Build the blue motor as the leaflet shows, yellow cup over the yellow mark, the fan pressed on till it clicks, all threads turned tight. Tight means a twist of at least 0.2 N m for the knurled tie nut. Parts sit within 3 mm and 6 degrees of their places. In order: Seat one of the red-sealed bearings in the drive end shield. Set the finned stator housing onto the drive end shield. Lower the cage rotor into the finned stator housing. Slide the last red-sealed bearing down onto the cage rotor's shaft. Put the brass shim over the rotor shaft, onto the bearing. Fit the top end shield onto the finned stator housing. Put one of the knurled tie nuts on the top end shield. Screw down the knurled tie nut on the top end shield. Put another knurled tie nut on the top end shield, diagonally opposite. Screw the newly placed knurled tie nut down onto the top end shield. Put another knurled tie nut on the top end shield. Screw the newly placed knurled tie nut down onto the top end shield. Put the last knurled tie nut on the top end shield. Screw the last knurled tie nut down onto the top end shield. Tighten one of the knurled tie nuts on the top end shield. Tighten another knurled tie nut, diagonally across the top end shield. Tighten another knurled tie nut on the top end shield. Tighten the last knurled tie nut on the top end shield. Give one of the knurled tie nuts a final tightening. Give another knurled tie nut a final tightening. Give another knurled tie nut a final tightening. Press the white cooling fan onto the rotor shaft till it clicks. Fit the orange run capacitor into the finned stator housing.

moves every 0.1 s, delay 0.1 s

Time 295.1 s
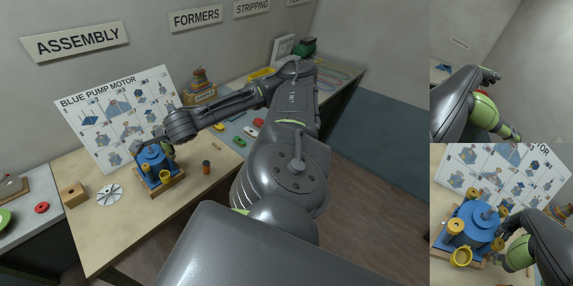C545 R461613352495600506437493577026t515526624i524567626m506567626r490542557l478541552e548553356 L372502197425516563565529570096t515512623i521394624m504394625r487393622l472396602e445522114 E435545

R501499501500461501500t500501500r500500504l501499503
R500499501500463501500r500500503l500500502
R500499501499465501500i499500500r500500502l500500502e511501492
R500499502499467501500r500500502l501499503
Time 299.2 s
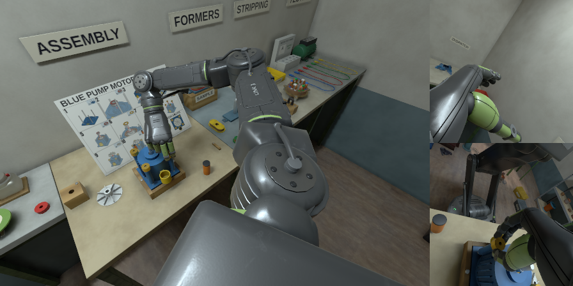C545 R460613353499600495522496403015t514532623i524562625m506563625r490541557l478541552e521550361 L372502197424517563565529570096t515512623i521394624m504394625r487393622l472396602e445522114 E435545

R501499500498546500500r499501499
R501499499499546501500t506538480i496479491m500480490r499502499
R500499499500547501500t505536482m502482491
R500499499500546500500t503534483i498478491m503485492
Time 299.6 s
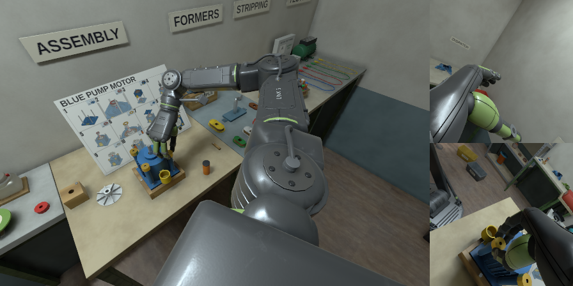C545 R461613353494600493455491411014t516533623i522564625m502561624r490542556l478542551e540552358 L372502197424516563565529570096t515512623i521394624m504394625r487393622l472396602e445522114 E435545

R500499498500540500500t503531486i495480492m504489495e537507482
R500499498500523501500t503527488i495483493m503491495
R499499499500508501500t503524491i496485495m502491496
Rt504521492i496486495m502491496
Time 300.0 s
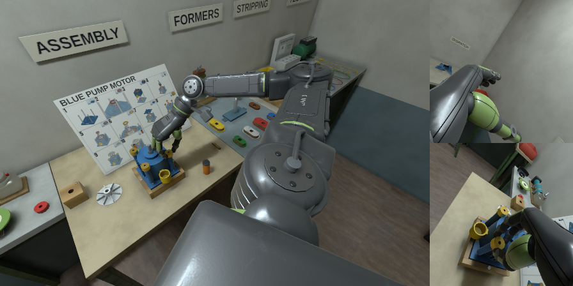C545 R461612354491600497415491448014t514533623i525563625m504561625r490543556l478542551e555554353 L372502197424516563565529570096t515512623i521394624m504394625r487393622l472396602e445522114 E435545

Rt504520493i496487495m501491496
R499499499500504500500t505526489i496482493m501488494
R500500499500519499500t507540478i495474488m500482490
R501500499500530499500t509547470i494470485m500478487
